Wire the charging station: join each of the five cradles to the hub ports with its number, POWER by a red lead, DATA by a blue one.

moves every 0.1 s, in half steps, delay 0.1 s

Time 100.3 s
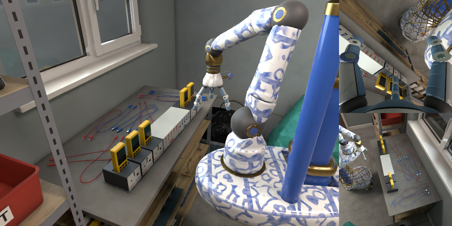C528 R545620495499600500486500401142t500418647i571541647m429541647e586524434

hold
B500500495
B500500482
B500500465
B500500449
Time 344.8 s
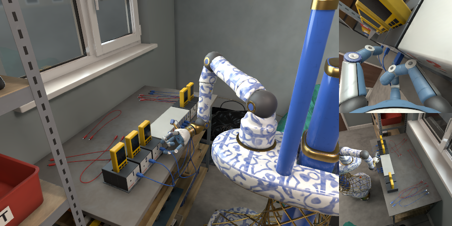C528 R488673487419518445506597523039t500459644i482490595m482511650e552582532

Rm523504491
R495500504500500500500t500500499m519506492
R498500507t500501499m516508493
R510496515m514509494
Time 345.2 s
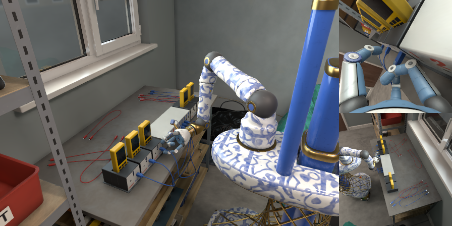C528 R489673486419518444506597522038t500459643i482490595m485513649e552582532

R527492522m514509494
R545486527m513507493
R560480530m504495495
R576476540t500501499m493490501
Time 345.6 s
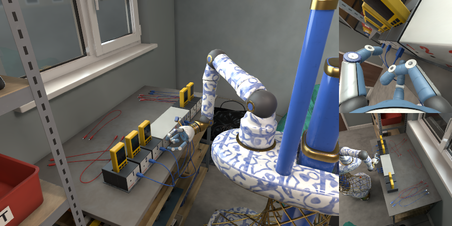C528 R498670492419518445506597523039t500460643i482490595m498521642e558578533

R586466548t500502499m489489504
R577446547m490492504
R564430540m494496502
R542430527m497498501
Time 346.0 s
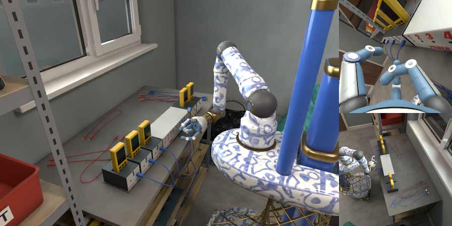C528 R514659501418519445507597523034t500462642i482490595m487510646e569567532

R526444518
R511468509
Rm499500500
R500498500
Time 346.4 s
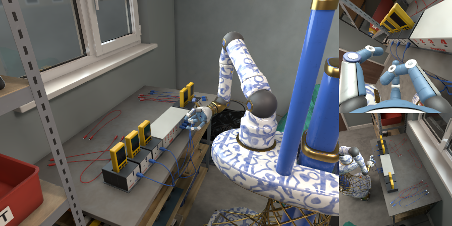C528 R518651504419518445506597523035t500462642i482490595m485509646e571559528

hold
R498500504502500499500
R487498522507498496500
R476494542516496494500
R462492567526494488500
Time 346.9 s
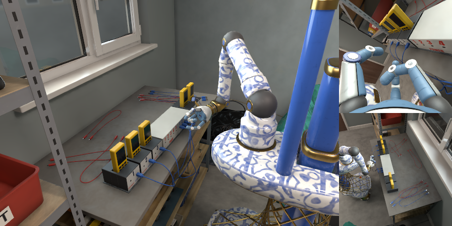C528 R516651507420522445508596527035t500462642i482490595m485509646e570557526

R451490587534494484500
R444488598537494484500
R441490601539492485500
R440494602541494483500
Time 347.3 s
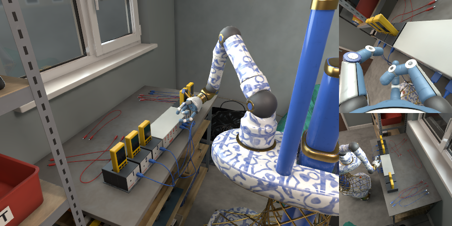C528 R506649526426544448516585550035t500462642i482490595m485509646e563552520

R440496602542494485500
R438498603542494485500
R438502603544494486500
R439506600546494486500
